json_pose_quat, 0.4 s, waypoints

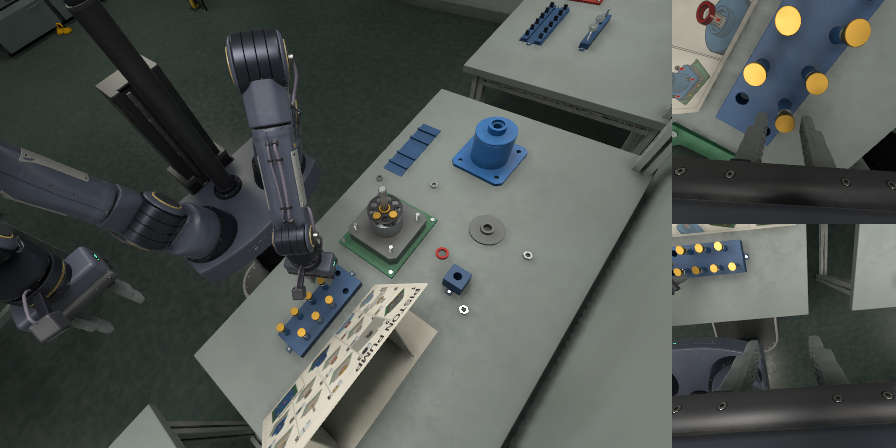R 302 -321 1202, 0 0 -100, 0 -100 0, 50. L 387 -38 885, 0 0 -100, -86 -50 0, 33. Base. Camera 733 -143 1649, -46 28 -84, 74 65 -19
{"right": {"position": [0.302, -0.321, 1.202], "rotation": [0.001, -1.000, 0.000, 0.000], "gripper": 0.050}, "left": {"position": [0.387, -0.038, 0.885], "rotation": [0.000, 0.867, -0.499, 0.001], "gripper": 0.033}, "base": [0.000, 0.000, 0.000]}

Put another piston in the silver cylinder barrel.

{"right": {"rotation": [0.000, -1.000, 0.000, 0.000]}, "left": {"position": [0.388, -0.038, 0.886], "rotation": [0.000, 0.867, -0.499, 0.000], "gripper": 0.011}}
